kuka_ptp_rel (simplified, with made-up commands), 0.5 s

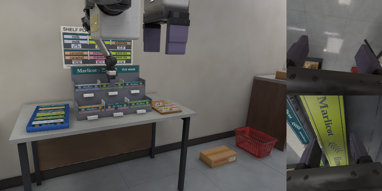R joints 8 90 -124 111 -53 -33 -44, -112 -520 222, 0 0 -100, 4 -100 0, 58. L joints 91 33 91 124 90 88 23, 48 623 525, 0 0 -100, 0 -100 0, 94. Torso joints 626. Base. Camera 245 996 529, -37 -89 -25, -92 38 3

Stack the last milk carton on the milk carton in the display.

R: PTP_REL {A1 -0.28, A2 3.94, A3 5.05, A4 12.91, A5 15.60, A6 -3.00, A7 -18.35}
L: PTP_REL {A1 0.03, A2 0.01, A3 -0.09, A4 -0.07, A5 -0.03, A6 0.04, A7 0.06}
